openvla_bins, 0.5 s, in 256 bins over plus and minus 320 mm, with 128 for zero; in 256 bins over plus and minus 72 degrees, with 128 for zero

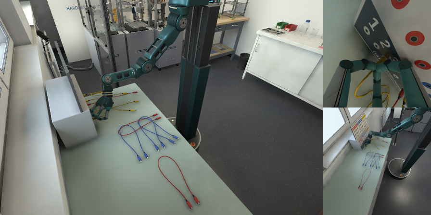R -398 64 1064, -56 78 26, -76 -62 22, 0, tips 0 -10 138, 5 3 134, -9 5 138. Base. Camera 792, 2 -76 -64

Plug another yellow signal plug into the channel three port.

129 128 129 128 128 128 33 128 118 132 138 134 134 117 134 134 128 128 128
